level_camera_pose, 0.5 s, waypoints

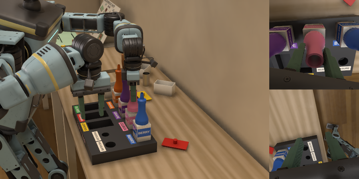R -132 537 963, 0 100 0, -95 0 -32, 45. L -9 652 1304, 1 100 0, 3 0 -100, 36. Base. Camera 829, 0 43 90, 100 1 0
R467634491500600500405500468045 L498663576501600500503500400036 B500500500

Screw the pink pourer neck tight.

L498663576500600501590500456036
